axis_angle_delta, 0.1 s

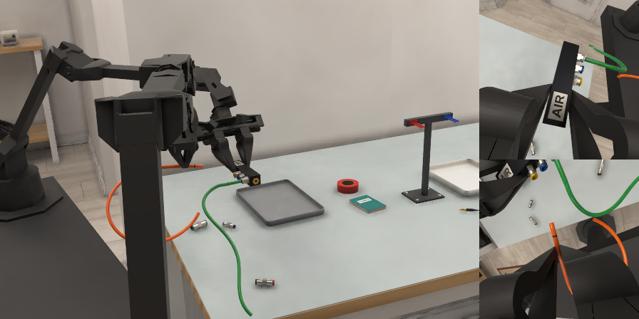R 301 -29 1036, 10 31 -95, -30 -90 -33, 5. L 429 -12 987, -7 -63 -77, -100 9 2, 22. Camera -101 -1000 1423, 44 83 -35, 87 -49 -6

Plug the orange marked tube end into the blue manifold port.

right position: 1.6 -0.5 -0.1; rotation: -0.16 -0.23 0.96 6.6; gripper: 0.0
left position: -0.4 0.2 0.6; rotation: 0.32 -0.52 -0.79 1.2; gripper: 1.7
